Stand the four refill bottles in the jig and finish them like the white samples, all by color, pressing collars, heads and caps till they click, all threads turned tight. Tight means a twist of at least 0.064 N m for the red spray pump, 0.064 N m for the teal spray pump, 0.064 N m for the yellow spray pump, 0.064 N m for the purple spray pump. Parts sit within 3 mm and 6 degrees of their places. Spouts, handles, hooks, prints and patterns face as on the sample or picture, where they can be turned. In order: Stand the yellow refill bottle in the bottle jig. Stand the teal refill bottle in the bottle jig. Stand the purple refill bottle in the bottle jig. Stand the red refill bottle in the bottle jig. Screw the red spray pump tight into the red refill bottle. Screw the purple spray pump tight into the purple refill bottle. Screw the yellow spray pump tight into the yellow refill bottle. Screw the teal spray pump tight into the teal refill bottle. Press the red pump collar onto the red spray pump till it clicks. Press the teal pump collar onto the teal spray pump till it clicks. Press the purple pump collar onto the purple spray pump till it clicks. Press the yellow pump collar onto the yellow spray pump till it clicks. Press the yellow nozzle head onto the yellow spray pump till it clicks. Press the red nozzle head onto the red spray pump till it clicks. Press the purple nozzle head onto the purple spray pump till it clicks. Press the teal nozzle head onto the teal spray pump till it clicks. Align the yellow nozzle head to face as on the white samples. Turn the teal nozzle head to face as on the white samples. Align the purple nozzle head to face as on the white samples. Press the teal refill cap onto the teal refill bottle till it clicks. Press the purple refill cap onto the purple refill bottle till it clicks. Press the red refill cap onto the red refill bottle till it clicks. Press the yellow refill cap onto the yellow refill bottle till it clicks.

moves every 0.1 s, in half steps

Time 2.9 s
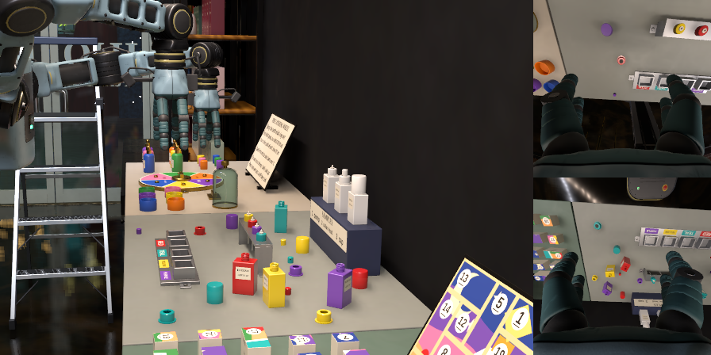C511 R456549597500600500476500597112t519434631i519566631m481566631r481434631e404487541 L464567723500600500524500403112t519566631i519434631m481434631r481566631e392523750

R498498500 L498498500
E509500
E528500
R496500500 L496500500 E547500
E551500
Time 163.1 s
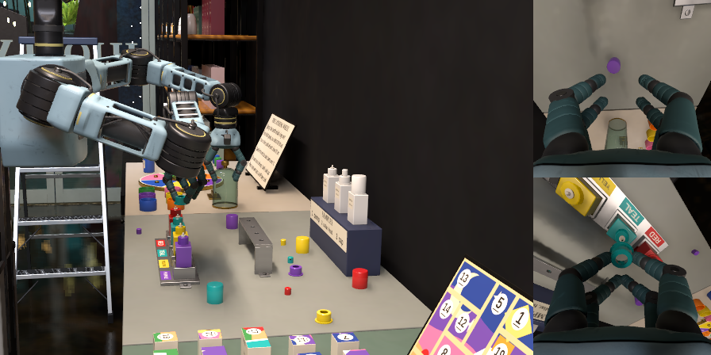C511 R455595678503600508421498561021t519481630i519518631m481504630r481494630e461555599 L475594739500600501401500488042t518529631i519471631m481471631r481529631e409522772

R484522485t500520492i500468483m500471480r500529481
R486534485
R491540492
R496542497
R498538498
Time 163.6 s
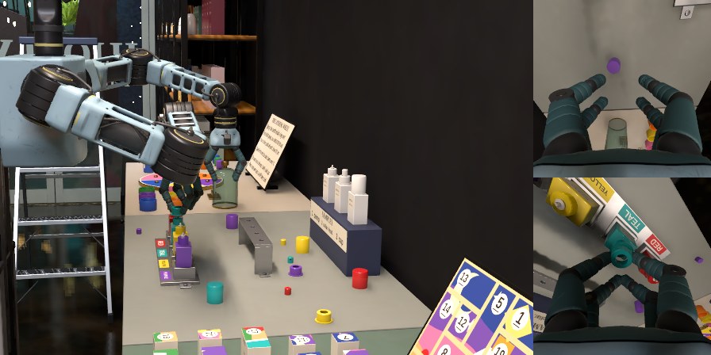C511 R453602676503600508421498561020t519481630i519518630m481504630r481494630e460558597 L475594739500600501401500488042t518529631i519471631m481471631r481529631e409522772

R498528498
R498520498
hold
hold
hold
R498500498t500524489i500463478m500467474r500533475
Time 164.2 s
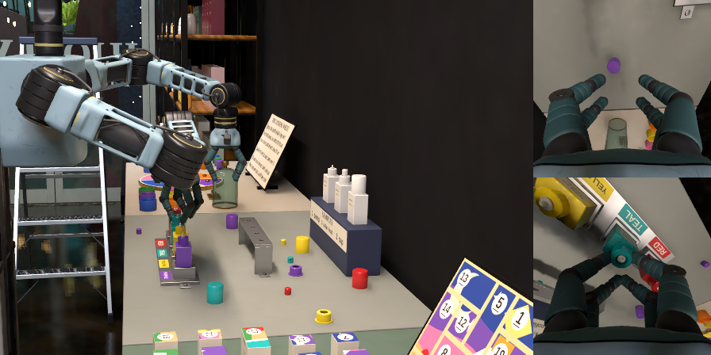C511 R453607676503600508421498561020t519481630i519518630m481504630r481494630e459560596 L475594739500600501401500488042t518529631i519471631m481471631r481529631e409522772

R498502498t500532481i500454464m500458459r500542460
R498506498t500533480i500453462m500458457r500543458
R498510498i500453461
R498510498
R498512500
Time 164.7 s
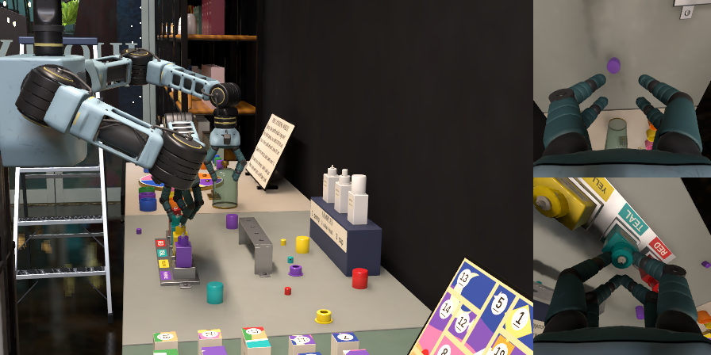C511 R453608676503600508421498561019t519482629i519518630m481503630r481494630e459560596 L475594739500600501401500488042t518529631i519471631m481471631r481529631e409522772

R500516500
R500520500
R500520500
R500520500
hold
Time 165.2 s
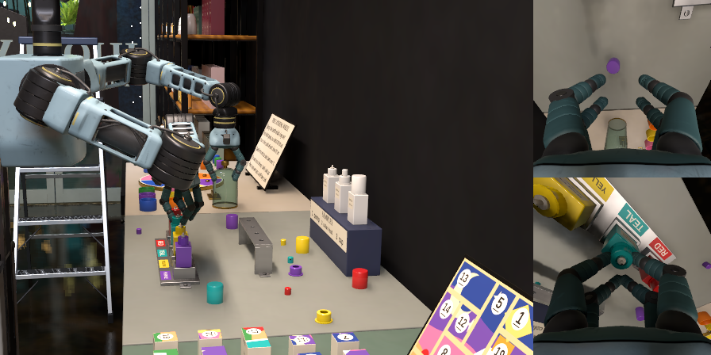C511 R453608676503600507421498561019t519482629i519517630m481503630r481494630e459560597 L475594739500600501401500488042t518529631i519471631m481471631r481529631e409522772

R500500500500500500500
R500500498
hold
hold
hold
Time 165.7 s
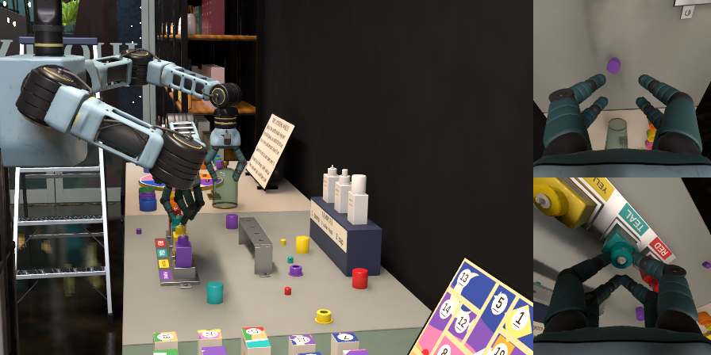C511 R454608677502600507420498561019t519482629i519517630m481503630r481494630e459560597 L475594739500600501401500488042t518529631i519471631m481471631r481529631e409522772

hold
R498500498500500500500
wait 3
R498498498
hold
Rm500459457r500542458
R498500498m500460457r500541458
Rt499532482i500455465m500461459r500539460 Lt500501500i500499500m500499499r500501499
R496500497t500517493i500474487m500479484r500521485 Lt500505500i500495500m500495499r500505499
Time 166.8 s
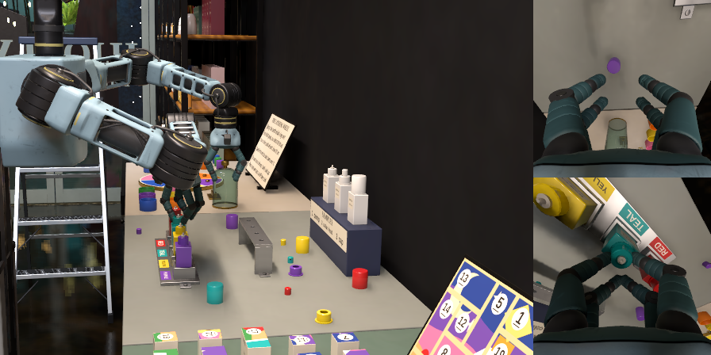C511 R454608676502600507421498561019t519482629i519517630m481503630r481494630e459560597 L475594739500600501401500488042t518529631i519471631m481471631r481529631e409522772

R496502497502502498500t500499500i500501500m500504500r500496500 L498500498500502500500m500495500r500505500
R496504497t500498500i500502500m500507501r500494501
Rt500496500i500504500m500509501r500492501 L498498498500500500500
R496500497500498500500t500488501i500511500m500520501r500480501 L498498498
R496496497t500485502i500512501m500522501r500480501 Li500499500m500499500r500501500
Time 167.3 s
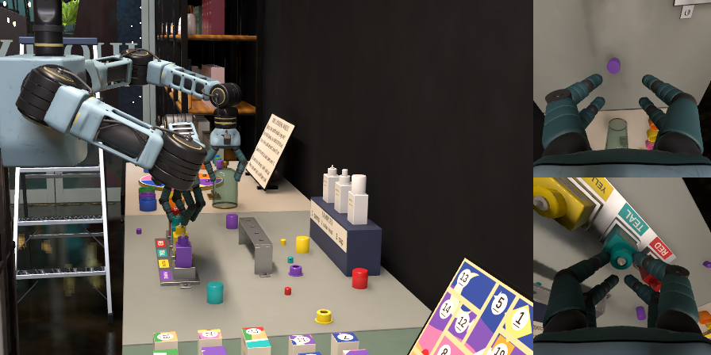C511 R454608676503600508421498561030t519476629i519523630m481513630r481484631e459560596 L475594739500600501401500489051t518534631i519466631m481466631r481534631e409522772

R498480498i500507501 L499500486502484500500
R498460498498500500500t499497501i500502500r500493500 L500502467504460501500
R509444483496500501500t499505500i500499500 L502504443506428501500
R524438457494500501500m500501500 L505506424506402501500
R541448430493500503500 L510506410506386503500e561490456
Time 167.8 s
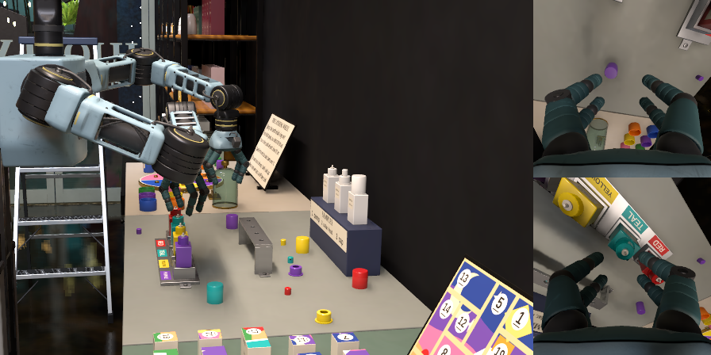C511 R455600674502600505420499561044t518469631i519529631m481530631r481470631e461557595 L476595731498600503411500454052t518534631i519466631m481466631r481534631e414522769

R553462408t500502500r500501500 L512508400504380503500
R561478395494500501500m500499500 L514508399503378505500
R564486391494500501500 L516508397503376505500
R564492391 L520508398501376504500
R564494391 L522508398500376502500e554500434
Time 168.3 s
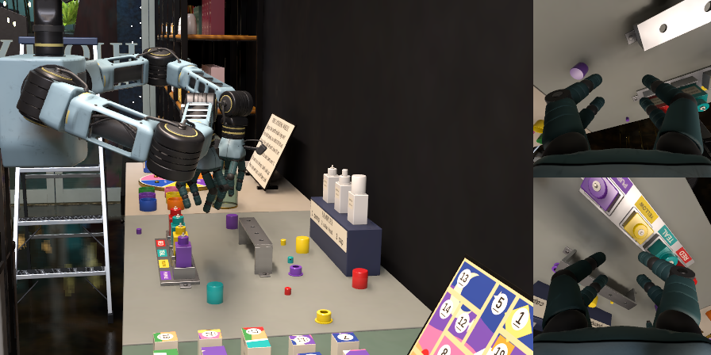C511 R468594652501600502420500561041t518471631i519529631m481530631r481470631e460552576 L480597709492600502485500401052t518534631i519466631m481466631r481534631e428521756

R562496391 L526508399500378500500
R562496391 L528508399500378498500
R562496391 L532510402500378498500
R564496393 L533510404498376498500
R563496395 L537510407498376498500
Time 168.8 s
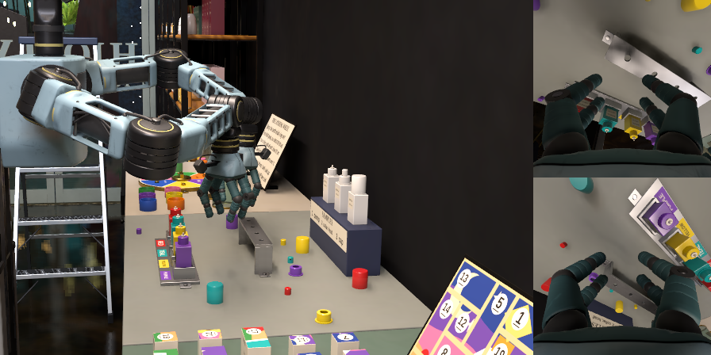C511 R483594628501600502420499561041t518471631i519529631m481529631r481471631e452548558 L487599687493600495571501430052t518534631i519466631m481466631r481534631e438522741

R563496395 L538508409498376498500
R562498393 L542510414500378498500
R562500393 L543510418500378498500e524506413
R553502406 L543512420500378498500e518506408
R544506424 L540512424500378498500
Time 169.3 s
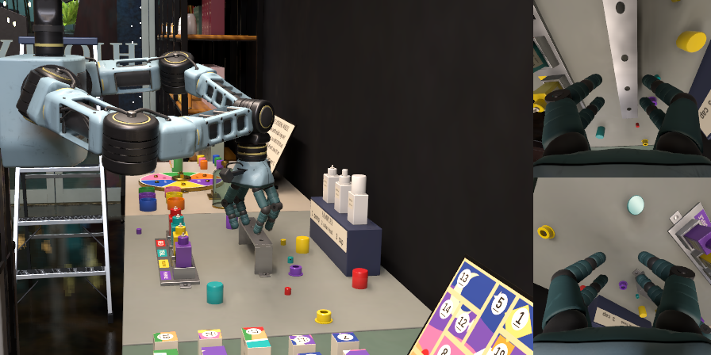C511 R497593604500600502420499561041t518471631i519529631m481529631r481471631e444544548 L496602667500600492599501516052t518534631i519466631m481466631r481534631e444523723

R527508452 L535514437498390498500
R512504476 L526516454498410498500
L517512475498438498500
R497498504498500500500 L506506489500468498500
hold
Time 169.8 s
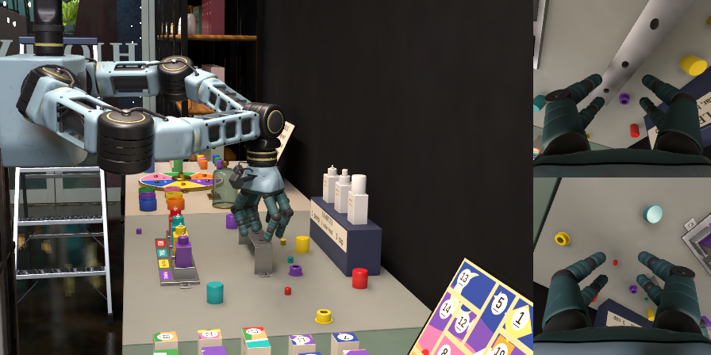C511 R501595598501600501420500561041t518471631i519529631m481529631r481471631e443543546 L503605657505600494570500571052t518534631i519466631m481466631r481534631e445526710

hold
hold
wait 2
R497498504 L497498504
R497498506 L497498506
hold
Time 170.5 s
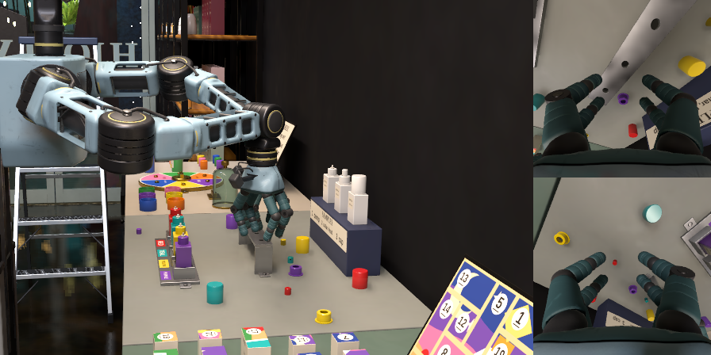C511 R501595598501600501420500561041t518471631i519529631m481529631r481471631e444543547 L503605657506600494570500571052t518534631i519466631m481466631r481534631e445526709

hold
hold
hold
B503496500
B510486500
L498500500 B520473500
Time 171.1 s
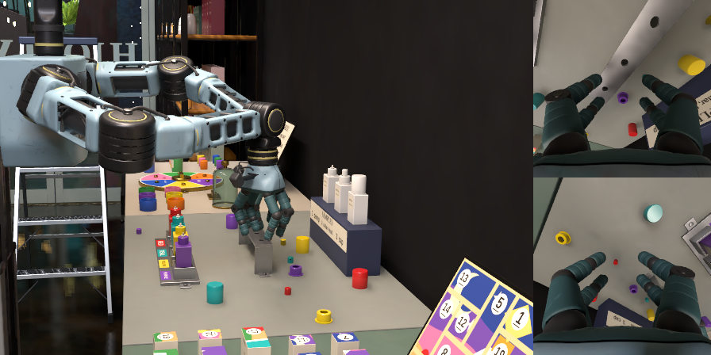C511 R502594598501600501421500561041t518471631i519529631m481529631r481471631e446544545 L504604656506600494570500571052t518534631i519466631m481466631r481534631e447526708

B527462500
B530457500
B528460499
B523468499
B514480500
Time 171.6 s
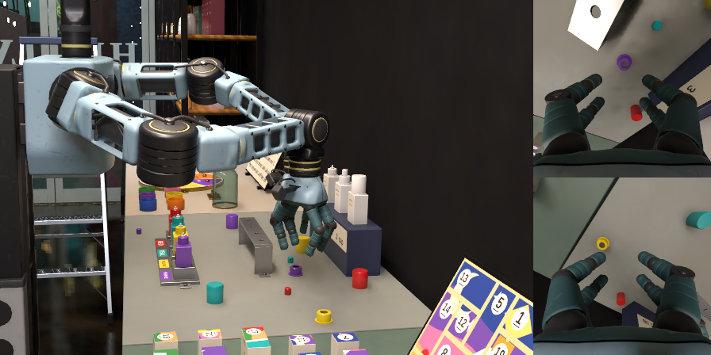C511 R522596578500600502421499561041t518471631i519529631m481529631r481471631e463543528 L523606636505600495570500571052t518534631i519466631m481466631r481534631e465526691

hold
hold
hold
hold
hold
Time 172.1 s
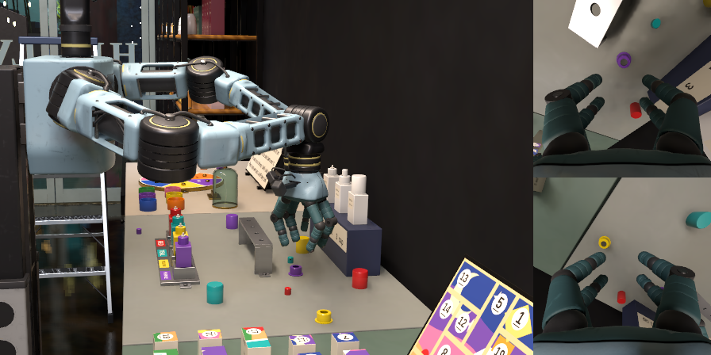C511 R521594579501600501421500561041t518471631i519529631m481529631r481471631e464543526 L523605638506600494570500571052t518534631i519466631m481466631r481534631e466526689

hold
hold
hold
hold
hold
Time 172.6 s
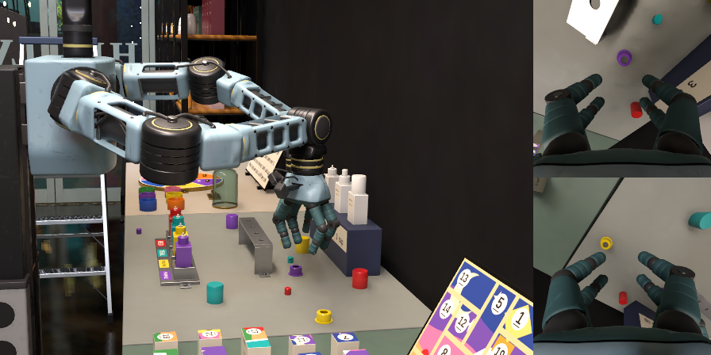C511 R522595578501600501421500561041t518471631i519529631m481529631r481471631e464543526 L523605637506600494570500571052t518534631i519466631m481466631r481534631e466526689

hold
L498516500
L498536502
L497558504
L497568504
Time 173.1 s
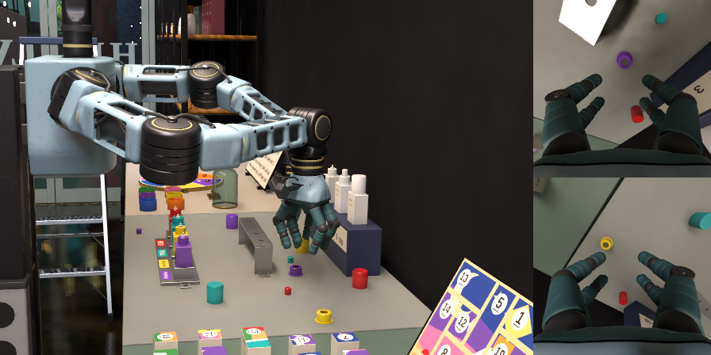C511 R522595578501600501421500561041t518471631i519529631m481529631r481471631e464544526 L524610636505600494570500571052t518534631i519466631m481466631r481534631e466530688

L497566504
L498552502
L498530502
hold
hold
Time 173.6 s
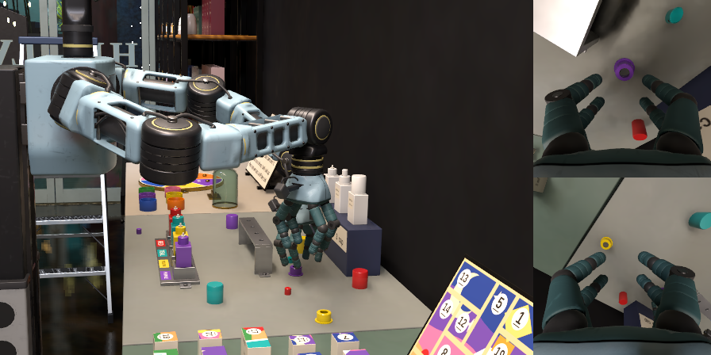C511 R522595578501600501421500561041t518471631i519529631m481529631r481471631e464543526 L524621637505600494570500571052t518534631i519466631m481466631r481534631e466537685

hold
L497506504t500495500i500505500m500505500r500495500
L499514506
L499522506t500495500m500505500r500495500
L499524506t500495500i500505500m500505500r500495500
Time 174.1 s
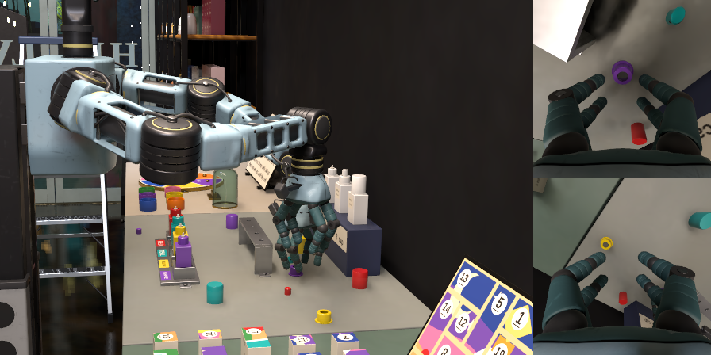C511 R522595578501600501421500561041t518471631i519529631m481529631r481471631e464544526 L524624637505600494570500571042t518529631i519470631m481470631r481530631e465538685

L497520504t500496500i500505500m500505500r500495500
L497514504t500495500i500505500m500505500r500495500
L496510501t500496500i500505500m500505500r500495500
L496506501t500496500i500505500m500505500r500494500
L498502502t500496500i500505500m500505500r500495500
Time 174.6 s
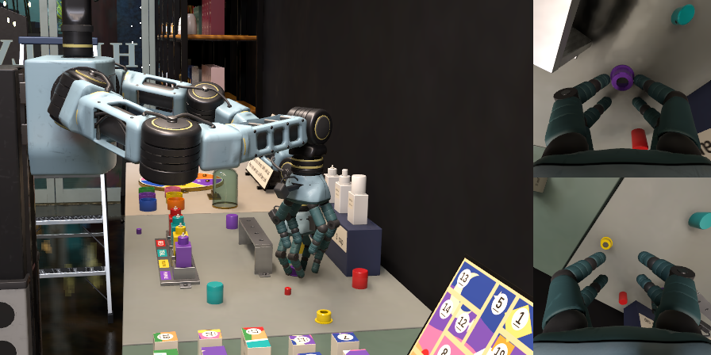C511 R522595578501600501421500561041t518471631i519529631m481529631r481471631e464544526 L524627637506600494570500571029t518522631i519477631m481477631r481522631e465541684

Lt500496500i500505500m500505500r500495500
Lt500496500i500505500m500505500r500495500
Lt500501500i500499500m500505500r500495500
Li500499500m500505500r500495500
Lm500505500r500495500
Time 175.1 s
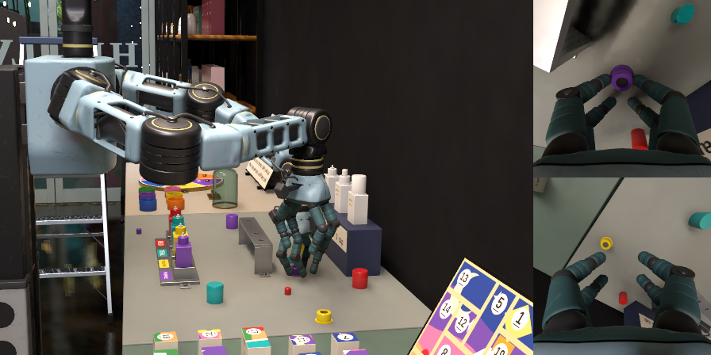C511 R522595578501600501421500561041t518471631i519529631m481529631r481471631e464544526 L524627637506600494570500571027t518521631i519478631m481484631r481515631e465541683

Lm500505500r500495500
Lm500505500r500495500
Lm500505500r500495500
Lm500505500r500495500
Lm500505500r500495500
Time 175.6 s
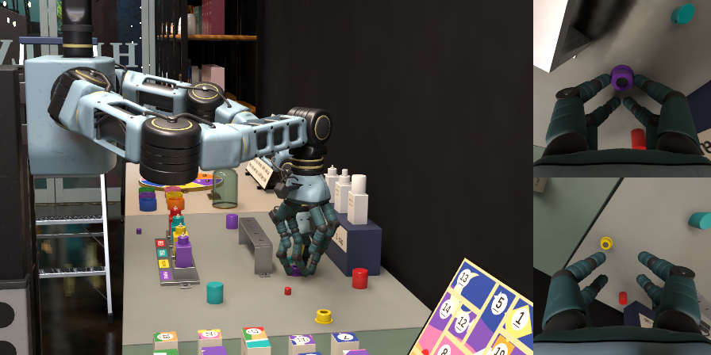C511 R522595578501600501421500561041t518471631i519529631m481529631r481471631e464544526 L524627637506600494570500571027t518521631i519478631m481491631r481508631e465541683

Lm500505500r500495500
Lt500494498i500510497m500508496r500492496
Lt500496501i500505500m500503500r500497500
Lt501500500i500501500m500503499r500497499
R500500502t500494500i500506500m500505500r500495500 L496494501t500495498i500509497m500511495r500489495
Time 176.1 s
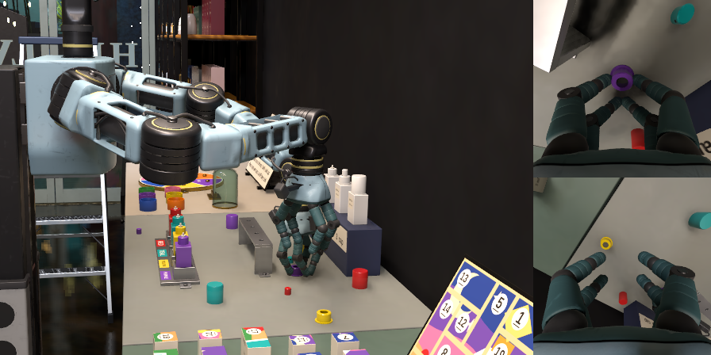C511 R522595578501600501421500561041t518471631i519529631m481529631r481470631e464544526 L524627637506600494570500571025t519520631i519480631m481493632r481506632e465541683

R516510499500500498500 L494472501t500489495i500519492m500519489r500480489
R534524494503500496500 L492442501t500486494i500523490m500523486r500477486
R546550490505500497500 L482412499498500502500t500487495m500522487
R548572490505500497500 L470394497m500522487
R538592492505500495500 L446390495
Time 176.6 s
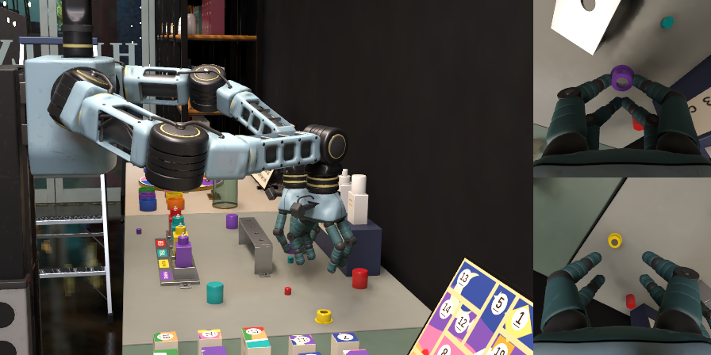C511 R530605576501600504420499561053t518465631i519534631m481534631r481466631e467546529 L521611637506600494570501571021t519519630i519481631m481495631r481505631e466531689

R523598496 L425398489
R509588497503500492500 L403420485
R500568500503500494500 L388440480499500504500
R498540500503500494500 L378462478
L374476478e483446515
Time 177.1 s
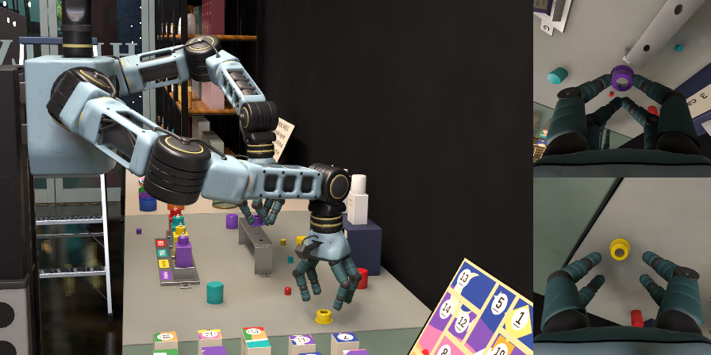C511 R533620576505600506420500560053t518465631i519534631m481534631r481466631e466552531 L499597632505600493570501571021t519519630i519481631m481495631r481505631e464513699

L372484479
L370488479
L370490479
L374492480
L392498481
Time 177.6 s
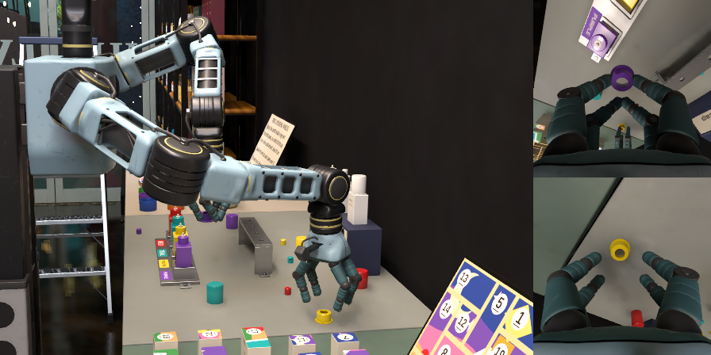C511 R533621576505600507420500561053t518465631i519534631m481534631r481466631e466552531 L472594628505600493570501571021t519519630i519481631m481495631r481505631e460503698

L415502485
L448504493
hold
hold
L496500501
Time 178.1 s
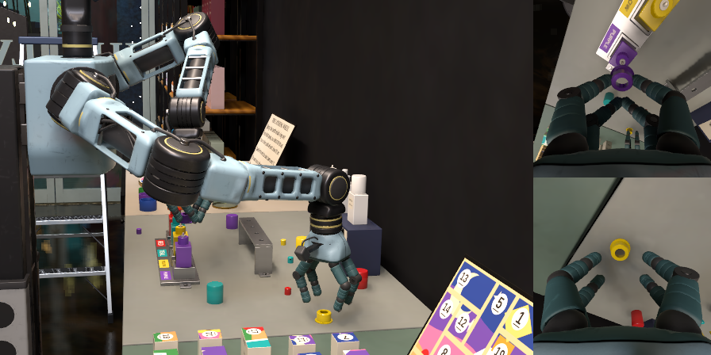C511 R533621576505600506420500561053t518465631i519534631m481534631r481466631e466552531 L463595626504600493570502571021t519519630i519481631m481495631r481505631e459500695

hold
L496502501t500485495i501526488m500525484r500474484
L491512506t500481492i501531484m500530479r500470479
L484524511m500531479r500469478
L486536512i501531483
L490542508i501531483
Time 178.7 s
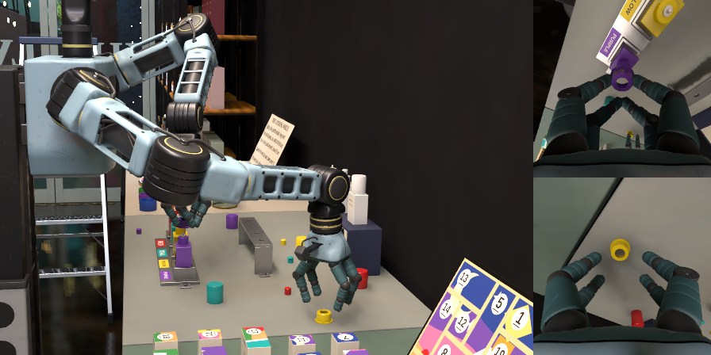C511 R533621576505600506420500561053t518465631i519534631m481534631r481466631e466552531 L462598627504600493570502571021t519518630i519482630m481495631r481505631e460501695

L495542503
L498538502
L498528502
L497520504
hold
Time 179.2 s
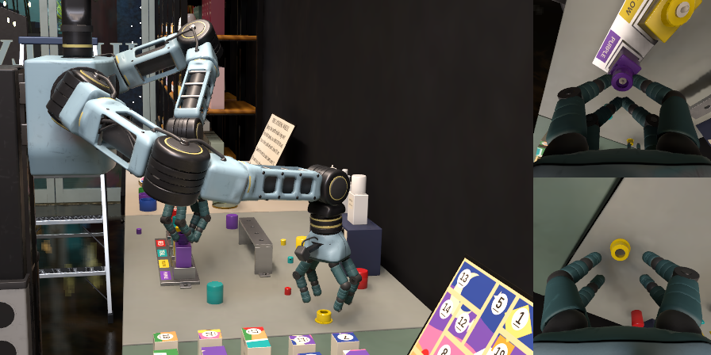C511 R533621576505600507420500561053t518465631i519534631m481534631r481466631e466552531 L462606627504600493570502571020t519518630i519482630m481495631r481505631e461505692

hold
hold
Lt500477489i501536478m500535473r500464472
L498502500t500469482i501546465m500543458r500456457
L498506500t500468481i501547463m500544456r500456455
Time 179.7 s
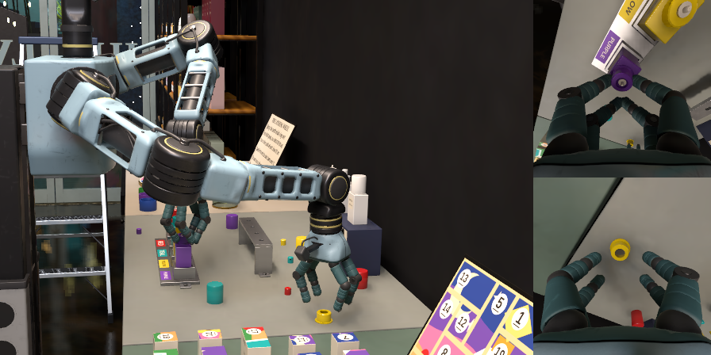C511 R533621576505600506420500561053t518465631i519534631m481534631r481466631e466552531 L462607627504600493570502571020t519518629i519482630m481495631r481504631e461505692

L498510500i501547462m500544455
L498510500i501547462
L498512500
L500516500
L500518500
